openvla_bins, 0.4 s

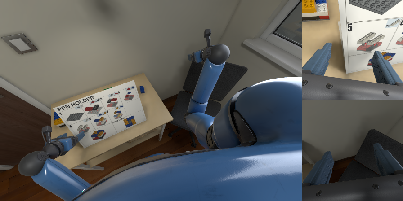R 262 -264 646, 1 -39 92, 93 -33 -16, 80. L -415 187 609, -9 -12 99, 99 -11 7, 80. Base. Camera 748, 0 -54 -84

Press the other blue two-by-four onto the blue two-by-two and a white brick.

114 132 139 127 127 82 218 128 128 128 128 128 128 218 128 128 128
